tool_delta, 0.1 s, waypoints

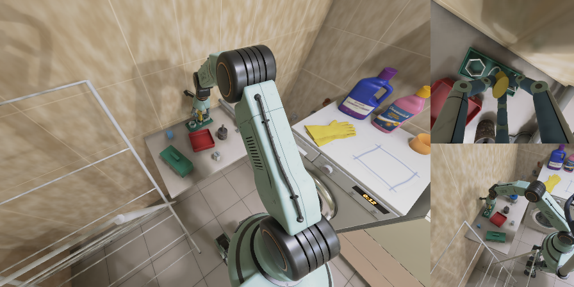R -85 590 655, -14 96 25, 83 -3 56, 24, tips 0 -21 147, 16 9 146, -17 9 146. Base. Camera 667, 0 80 60, 100 0 0

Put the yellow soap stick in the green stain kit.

R499497502500500500485t500506498i499496499m503496498 B500500500
